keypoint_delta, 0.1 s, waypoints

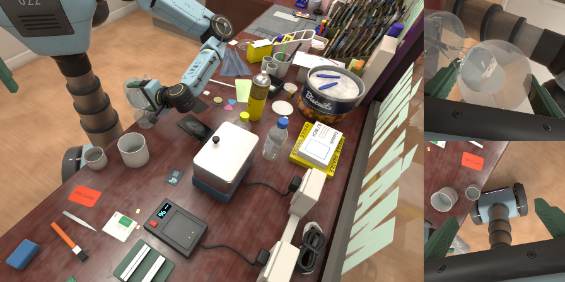R -439 313 365, 0 100 0, -97 0 -23, 110. L -234 570 653, -79 40 46, -39 -91 12, 90. Camera 677, 4 78 63, 100 -5 0

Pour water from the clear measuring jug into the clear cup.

R500500500 L501500499503507499495490503
